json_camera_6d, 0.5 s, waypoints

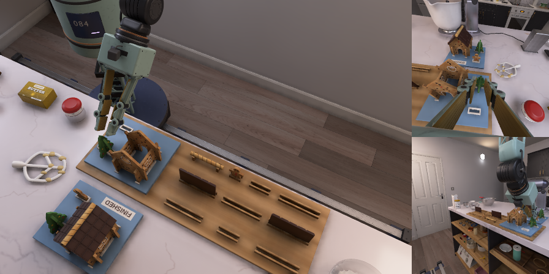R -278 -34 955, -34 91 25, -87 -40 27, 26. Base. Camera 892, 0 -55 -84
{"arm": {"position": [-0.278, -0.034, 0.955], "rotation": [-0.347, 0.130, -0.929, -0.875, -0.402, 0.270], "gripper": 0.026}, "base": [0.000, 0.000, 0.000]}

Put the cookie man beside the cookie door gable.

{"arm": {"position": [-0.231, -0.060, 0.888], "rotation": [-0.204, 0.183, -0.962, -0.957, -0.246, 0.156], "gripper": 0.026}, "base": [0.000, 0.000, 0.000]}
